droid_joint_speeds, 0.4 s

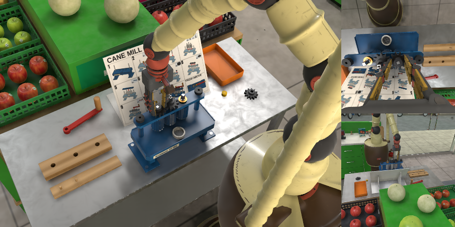R joints -20 7 36 102 0 34 22, 485 167 240, 0 -1 -100, 3 100 -1, 40. Torso joints 312. Base. Camera -171 591 1233, 48 -36 -80, -56 -83 3

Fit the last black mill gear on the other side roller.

[0.12, -0.20, -0.10, 0.09, 0.03, 0.21, -0.14, 0.69, 0.000, 0.000, 0.000, 0.000]
